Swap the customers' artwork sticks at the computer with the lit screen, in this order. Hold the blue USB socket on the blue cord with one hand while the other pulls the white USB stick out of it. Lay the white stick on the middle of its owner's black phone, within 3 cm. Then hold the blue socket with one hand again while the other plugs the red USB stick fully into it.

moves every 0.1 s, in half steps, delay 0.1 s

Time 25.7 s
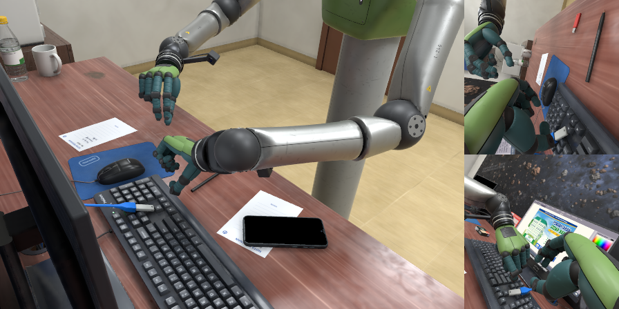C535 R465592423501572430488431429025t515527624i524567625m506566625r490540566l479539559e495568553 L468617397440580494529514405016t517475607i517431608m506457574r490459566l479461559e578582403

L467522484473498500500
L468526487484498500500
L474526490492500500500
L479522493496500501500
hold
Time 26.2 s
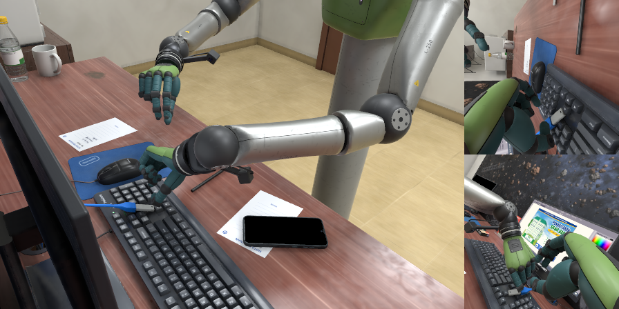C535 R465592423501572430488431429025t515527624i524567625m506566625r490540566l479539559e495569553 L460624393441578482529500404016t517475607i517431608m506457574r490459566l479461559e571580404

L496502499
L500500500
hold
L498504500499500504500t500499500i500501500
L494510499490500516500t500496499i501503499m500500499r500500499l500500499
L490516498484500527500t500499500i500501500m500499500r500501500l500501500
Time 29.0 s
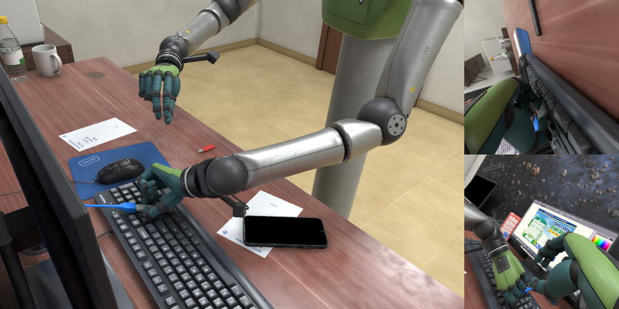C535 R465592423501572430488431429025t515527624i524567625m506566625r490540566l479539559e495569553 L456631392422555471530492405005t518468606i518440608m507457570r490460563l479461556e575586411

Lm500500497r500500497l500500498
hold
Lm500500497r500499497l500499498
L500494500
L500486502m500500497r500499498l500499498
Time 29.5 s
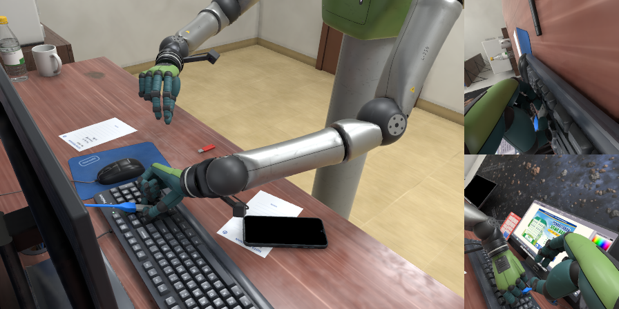C535 R465592423501572430488431429025t515527624i524567625m506566625r490540566l479539559e495569553 L456631392422555471530492405004t518468606i519440608m507456566r490459558l479460553e575586411

L502478502
L504472501504500499500m500499498r499499499l500499499
L510474502513504495500
L513480505524508493500
L515484507531508490500r500499499l500499499
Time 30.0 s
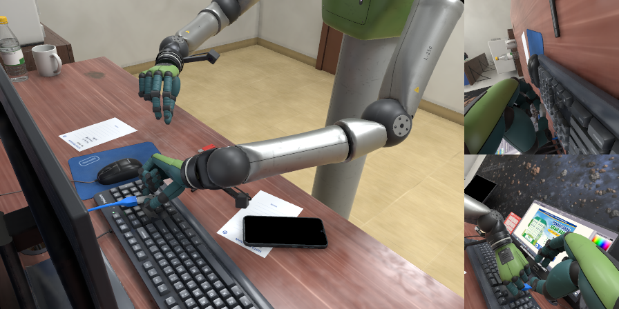C535 R465592423501572430488431429025t515527624i524567625m506566625r490540566l479539559e495569553 L458625393423560479527501404005t518468606i519440608m507455563r490458557l478459552e576585408

L517484508531508490500
L519484506531510490500
L521486507533510489500
R499504494 L519486508533510489500
R499512485 L519486508531510490500
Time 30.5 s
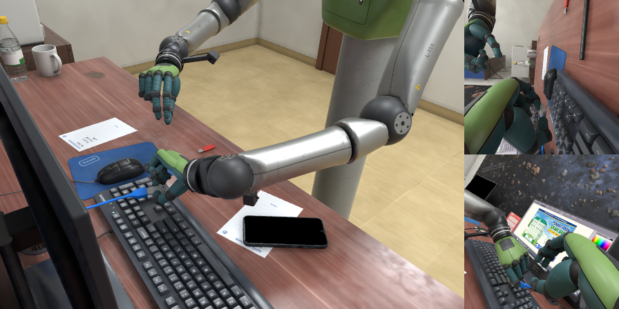C535 R465592423501572430488431429025t515527624i524567625m506566625r490540566l479539559e495569552 L463621396428570505520528406005t518468606i519440608m507455563r490458556l478458551e573582405

R500522480 L519486508531508490500
R499528475500498498500 L519486508533508489500
R498530471 L519488508533510489500
R497530469 L519488508531510490500
R498530471500500500500 L518488510531510490500
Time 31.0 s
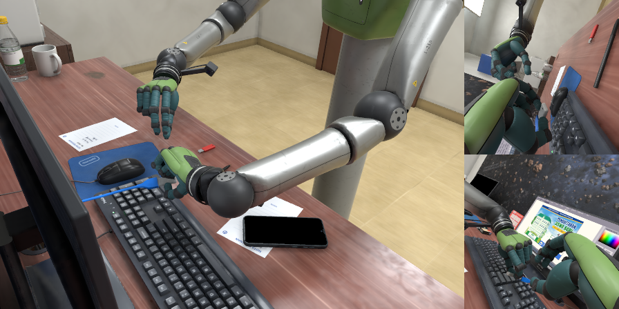C535 R465599416502572430489431429025t515527624i524567625m506566625r490540566l479539559e500573542 L468617399436570532517553417005t518468606i519440608m507455563r490458556l478458551e569578404

R498530473500498498500 L518488510531510489500
R497528475 L515490507529508490500
R499522477 L513492505522506493500
R501512488 L507496504513504495500
hold
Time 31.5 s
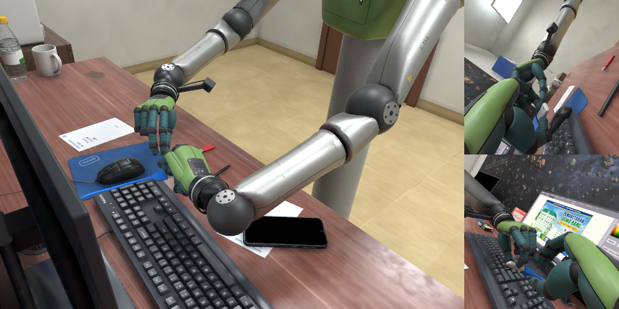C535 R465606409504572430489431428025t515527624i524567625m506566625r490540566l479539559e504575533 L472615402444565551517569430005t518468606i519440608m507455563r490458556l478458551e565575403

R498500500500500500500
R500500500 L502500500
hold
hold
hold
hold
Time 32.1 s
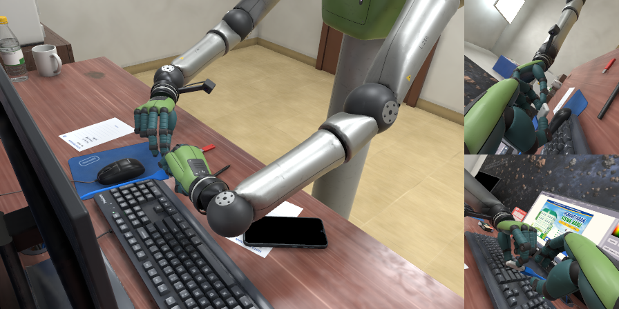C535 R465606410504572430489431428025t515527624i524567625m506566625r490540566l479539559e504575532 L472615402444565551517569430005t518468606i519440608m507455563r490458556l478458551e565575403

hold
hold
hold
hold
hold
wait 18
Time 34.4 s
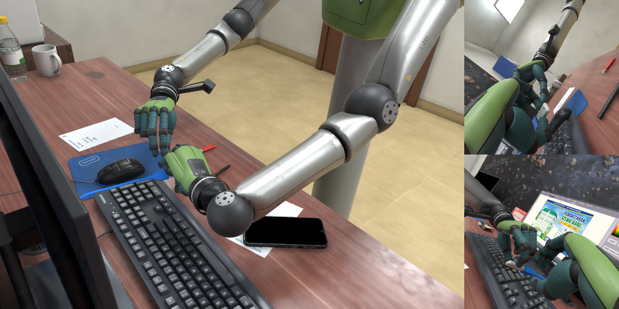C535 R465606410504572430489431428025t515527624i524567625m506566625r490540566l479539559e504575532 L472615402444565551517569430005t518468606i519440608m507455563r490458556l478458551e564575403

hold
hold
hold
hold
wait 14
Lt499497498r500499500
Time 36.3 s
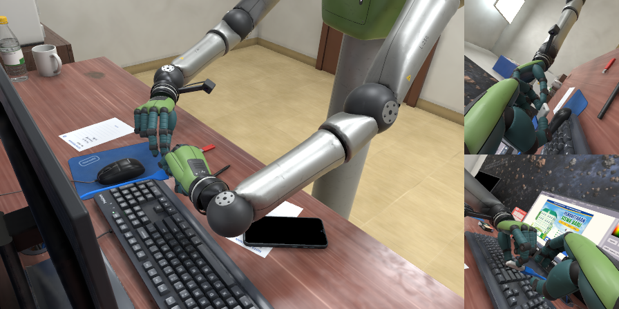C535 R465606410504572430489431428025t515527624i524567625m506566625r490540566l479539559e504575532 L472615402444565551517569430005t518468606i519440608m507455563r490458556l478458551e564575403

hold
hold
hold
hold
hold
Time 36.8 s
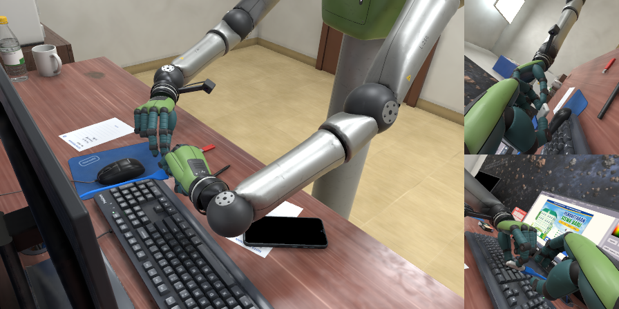C535 R465606410504572430489431428025t515527624i524567625m506566625r490540566l479539559e504575532 L472615402444565551517569430005t517468606i519440608m507455563r490457556l478458551e564575403

hold
hold
hold
hold
hold
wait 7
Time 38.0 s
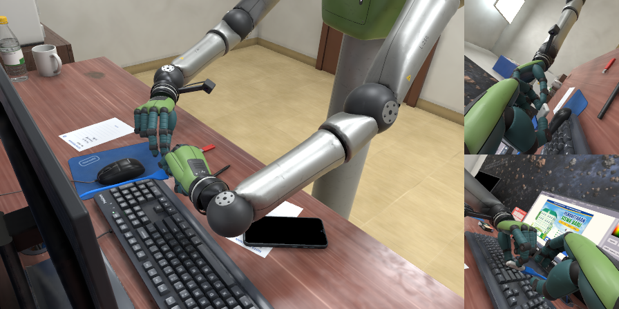C535 R465606410504572430489431428025t515527624i524567625m506566625r490540566l479539559e504575532 L472615402444565551517569430005t517468606i519440608m507455563r490457556l478458551e564575403

hold
hold
hold
hold
hold
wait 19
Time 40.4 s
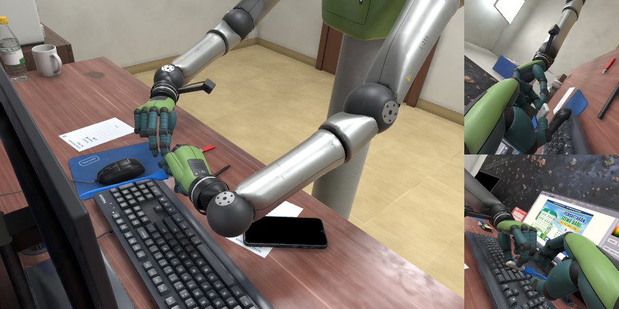C535 R465606410504572430489431428025t515527624i524567625m506566625r490540566l479539559e504575532 L472615402444565551517569430005t517468606i519440608m507455563r490457556l478458551e564575403

hold
hold
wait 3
R500498498500490502500t500501500 L505496505
R500496498497480505500t500505499i500497499m500498499r500500499 L508492508
R501494496496476507500t500502500i500498500m500498500r499500500 L512492509
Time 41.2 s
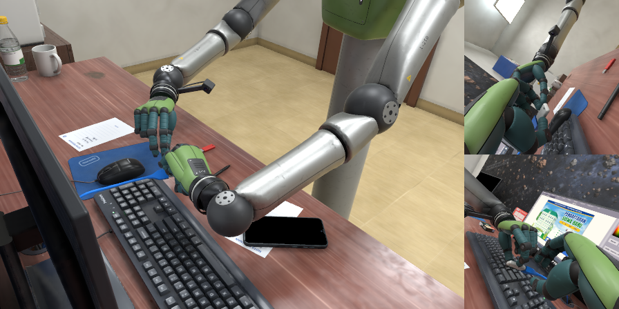C535 R465606409507571430493431428025t515527624i524567625m506566625r490540566l479539559e504574530 L473614403444565551517569430005t517468606i519440608m507455563r490457556l478458551e567577403

R503494497499478506500t500503499m500498499 L512492509
R500496498499486504500t501507498i499497499m500497499r500500498l500501498 L507496506
Rt500499500i500499500m501500500r501500500l500500501 L502498502
Rm500501501l500500501
R500498500r500500501
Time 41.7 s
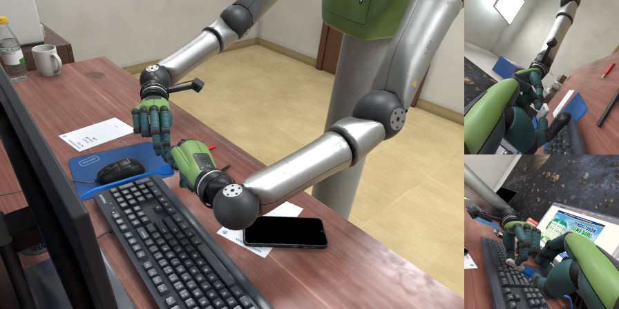C535 R466605409513571430505429429017t515532623i523564625m506564625r490540565l479539559e503570525 L475613404444565551517569430005t517468606i519440608m507455563r490457556l478458551e570579404

hold
hold
hold
hold
hold
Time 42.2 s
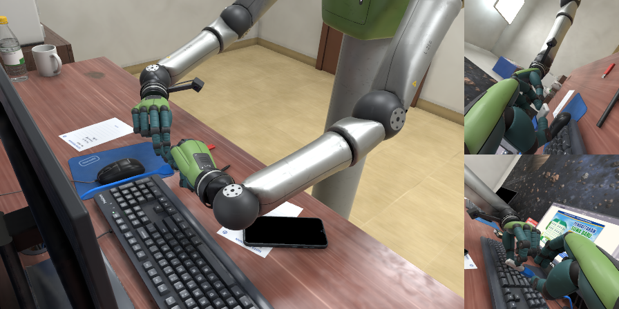C535 R466605409513571430505429429021t515529624i524564625m506565625r490540566l479539560e503570525 L475613404444565551517569430005t517468606i519440608m507455563r490457556l478458551e569579404

hold
hold
hold
hold
hold
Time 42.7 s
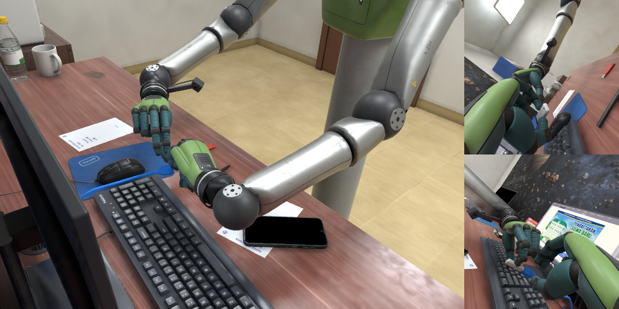C535 R466605409513571430505429429021t515529624i524564625m506565625r490540566l479539560e503570525 L475613404444565551517569430005t517468606i519440608m507455563r490457556l478458551e569579404

hold
hold
hold
hold
R503512486497502503500
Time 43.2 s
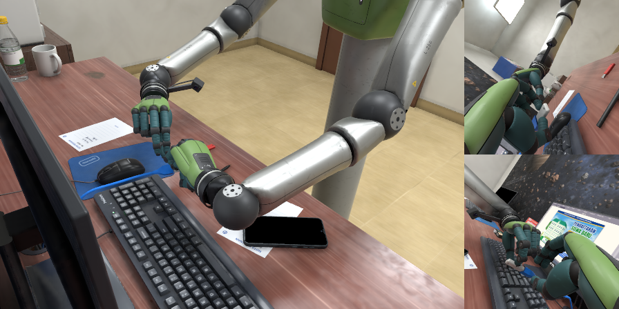C535 R466605409513571430505429429021t515529624i524564625m506565625r490540566l479539560e503570525 L475613404444565551517569430005t517468606i519440608m507455563r490457556l478458551e569579404

R504524474492502506500
R506526473494502507500
R504520480
R502516484
R502512484i500501500e501478469 Lt500495497i500506497
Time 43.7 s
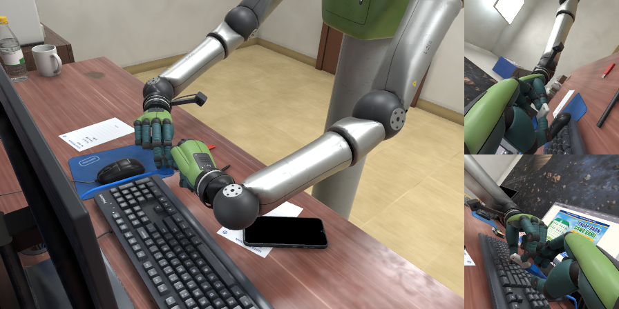C535 R466610403509569428507427432020t515529624i524564625m506565625r490540566l479539560e507569515 L475613404444565551517569430005t517468606i519440608m507455563r490457556l478458551e569579404

R502506490 Lt500494497i501508497
Lt500493496i501509496
Ri500503501 Lt501492495
Lt501491495i502510495
Lt501490494i502511494
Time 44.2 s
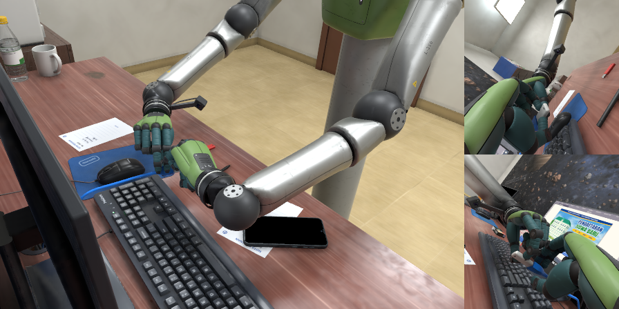C535 R466611402509569428507427432021t515529624i523564626m506565625r490540566l479539560e506567513 L475613404444565551517570430005t517468606i518440608m507455563r490457556l478458551e570579404

Ri501502500
hold
Ri501500500m500499500
Rt500504500i500496500m500495500 Lt501484490i503517490
Lt501482489i504519488
Rt500504500i500495500m500495500 Lt502480488i504520488
Rt500503500i500496500m500495500 Lt502482490i502518489
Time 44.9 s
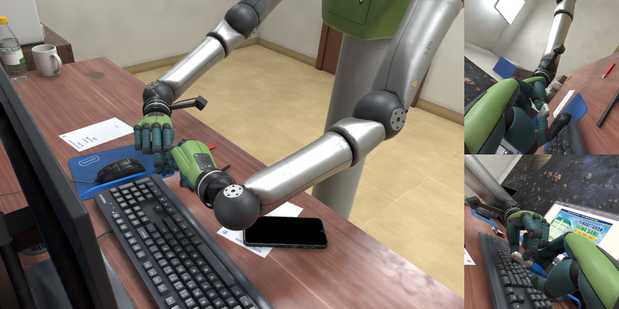C535 R467611402509569428507427432013t515532624i523560625m506560625r490540566l479539560e506567513 L475613404444565551517569430004t517467606i519440608m507455563r490457556l478458551e570579404

Rt500503500i500496500m500495500 Lt503481488i504520487
Rt500503500i500495500m500495500 Lt502483489i503518489m500499499
Rt500499500i500497500m500500499 Lt502487492i503514492r500499499
Rt501510497i499496498m500495497r500500499l500500499 Lt501490494i502511494
Rt502524490i498491495m499490494r500500497l500500497 Lt500488493i500512493r500500499
